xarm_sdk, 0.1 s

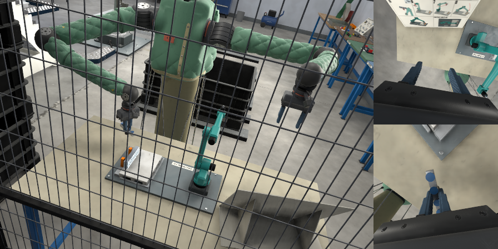R 554 -84 71, 0 0 -100, 87 -49 0, 15. L 635 638 403, 1 -1 -100, 0 -100 1, 66. Base. Camera 1680 408 929, -83 -14 -54, -27 95 17
right.set_servo_cartesian([554.3, -84.5, 71.0, -179.9, 0.1, 60.6])
right.set_gripper_position(115)
left.set_servo_cartesian([635.5, 638.1, 403.1, 179.7, -0.3, 0.1])
left.set_gripper_position(510)
base.move(0.0, 0.0, 0.0)

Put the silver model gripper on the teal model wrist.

right.set_servo_cartesian([534.8, -51.9, 109.9, -179.9, 0.1, 63.1])
right.set_gripper_position(0)
left.set_servo_cartesian([635.5, 638.3, 403.1, 179.7, -0.3, 0.1])
base.move(0.0, -0.1, 0.0)
